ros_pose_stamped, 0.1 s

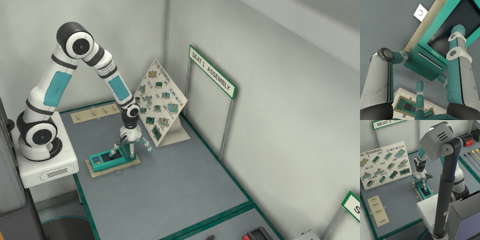R 439 48 56, 0 0 -100, 31 95 1, 77, tips 0 -47 147, 97 -32 142, 29 42 147, -24 33 146, -90 -29 145. Base. Camera 46 -1010 1182, 40 66 -64, 88 -47 7
pose: {position: {x: 0.4390, y: 0.0478, z: 0.0557}, orientation: {x: 0.156, y: 0.988, z: 0.003, w: 0.001}}
gripper: {position: 0.0766}
thumb: {thumb_x: 0.0000, thumb_y: -0.0468, thumb_z: 0.1466}
index: {index_x: 0.0967, index_y: -0.0315, index_z: 0.1421}
middle: {middle_x: 0.0290, middle_y: 0.0419, middle_z: 0.1468}
ring: {ring_x: -0.0243, ring_y: 0.0332, ring_z: 0.1456}
little: {little_x: -0.0895, little_y: -0.0292, little_z: 0.1452}
base: {forward: 0.0000, left: 0.0000, turn_left: 0.000}

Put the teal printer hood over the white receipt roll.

pose: {position: {x: 0.4388, y: 0.0478, z: 0.0559}, orientation: {x: 0.156, y: 0.988, z: 0.003, w: 0.001}}
gripper: {position: 0.0617}
thumb: {thumb_x: 0.0000, thumb_y: -0.0448, thumb_z: 0.1466}
index: {index_x: 0.0977, index_y: -0.0315, index_z: 0.1421}
middle: {middle_x: 0.0280, middle_y: 0.0389, middle_z: 0.1468}
ring: {ring_x: -0.0247, ring_y: 0.0340, ring_z: 0.1455}
little: {little_x: -0.0893, little_y: -0.0292, little_z: 0.1453}
base: {forward: -0.0001, left: 0.0001, turn_left: 0.000}
